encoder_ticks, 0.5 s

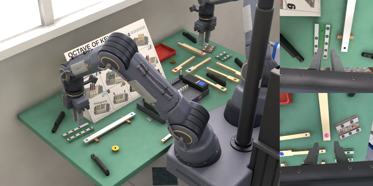R joints 23 36 0 75 -21 62 -16, 511 -441 79, 0 0 -100, 2 -100 0, 35. L joints 18 29 4 94 -27 55 -94, 473 348 78, 0 1 -100, -100 9 0, 21. Torso joints 470. Base. Camera -619 1057 1132, 59 -55 -59, -70 -72 -2
2313,2459,2043,2903,1813,2753,1867,35,2253,2377,2097,3118,1741,2675,974,21,470,0,0,2048

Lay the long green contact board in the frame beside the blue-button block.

2314,2459,2043,2903,1813,2752,1867,35,2269,2445,2080,3140,1718,2578,991,21,470,0,0,2048
